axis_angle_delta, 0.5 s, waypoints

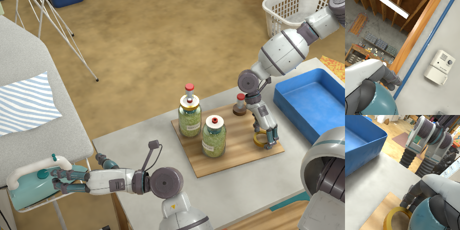R 454 -241 42, 1 0 -100, -92 40 -1, 68, tips 21 14 153, 30 102 155, 6 102 155. L 628 502 474, 95 0 -31, -10 -95 -31, 119, tips 21 14 152, 30 -130 154, 6 -130 154. Base. Camera -82 897 1481, 46 -51 -73, -77 -64 -4

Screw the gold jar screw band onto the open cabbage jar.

right position: 1.6 1.8 15.5; rotation: -0.01 0.00 1.00 28.1; gripper: 5.3; thumb: 0.1 1.5 -0.1; index: 0.0 -1.0 0.0; middle: 0.0 -0.5 -0.1
left position: 0.0 0.0 0.0; thumb: 0.0 0.0 0.0; middle: 0.0 0.0 0.0
base: 0.0 0.0 0.0
